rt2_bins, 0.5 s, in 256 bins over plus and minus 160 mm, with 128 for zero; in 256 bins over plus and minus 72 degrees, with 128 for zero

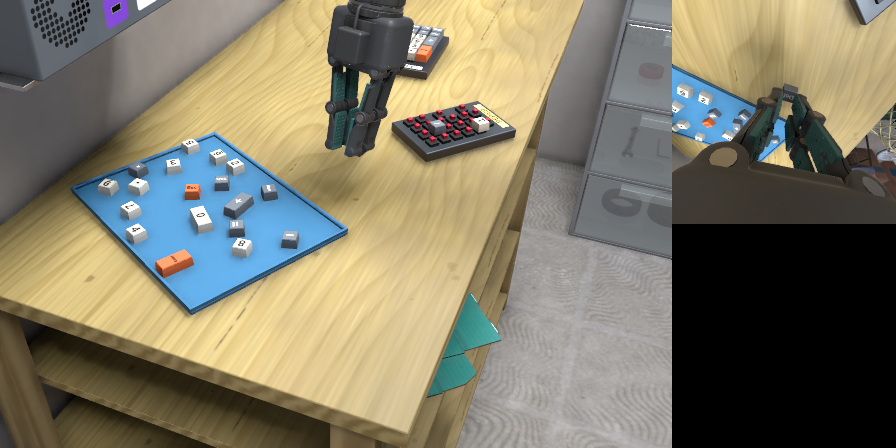R 724 -449 72, 10 25 -96, -94 35 -1, 15. Camera 555 317 539, 19 -77 -61, -97 -25 1

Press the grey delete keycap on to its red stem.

0 102 38 126 128 128 84 242
